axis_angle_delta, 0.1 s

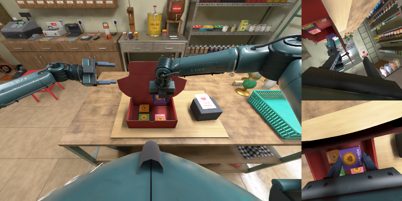R 501 -49 121, 23 0 -97, 0 -100 0, 57. L 545 181 249, 31 -93 -21, 77 11 63, 72. Base. Head 0 46. Camera 110 0 515, 69 0 -72, 0 -100 0

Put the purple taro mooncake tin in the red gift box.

right position: 0.0 0.0 0.0; rotation: 0.77 -0.48 0.41 0.1; gripper: 4.7
left position: 0.0 0.0 0.0; rotation: -0.66 0.10 0.74 0.5
base: 0.0 0.0 0.0
